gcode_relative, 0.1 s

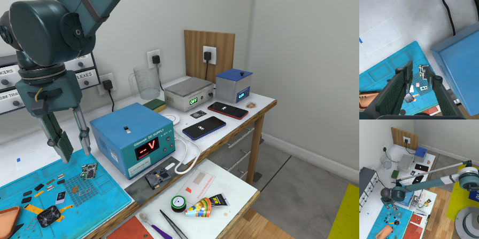R 989 -469 70, 0 0 -100, -97 -24 0, 40. Camera 664 -40 412, 6 -85 -52, -100 -3 -6

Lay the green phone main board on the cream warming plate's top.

G91 G1 X-0.6 Y-0.5 Z-6.0 A0.0 B0.0 C0.0 S21.0
